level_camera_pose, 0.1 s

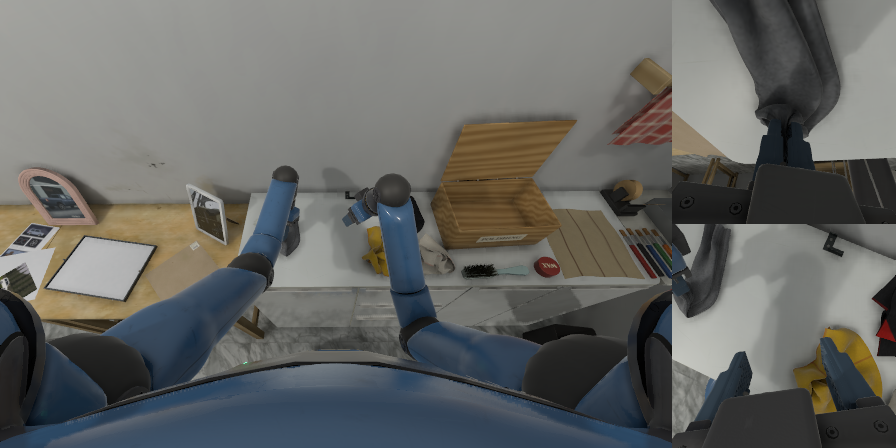R 64 623 421, -24 91 35, 82 0 57, 70. L -188 778 439, -17 92 -36, 90 0 -43, 8. Base. Head 0 58. Camera 832, 0 85 53, 100 0 0
R516656355476591535582500557070 L453694360483592464590500457008 B500500500 E500500

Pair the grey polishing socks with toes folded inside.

L454696361481589459591501459006
